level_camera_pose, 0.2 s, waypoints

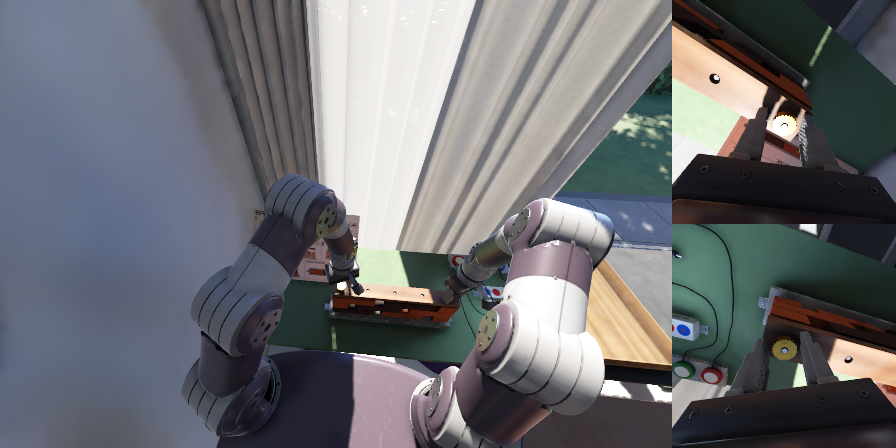R 376 712 329, 0 100 1, -93 0 -37, 40. L 17 710 363, 0 100 1, -95 0 -31, 40. Base. Camera 895, 0 74 67, 100 0 0
R594678332500600501407500463040 L504678341500600501405500469040 B500500500

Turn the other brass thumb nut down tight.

R594678332500600501438501422040 L504678341500600501433500426040
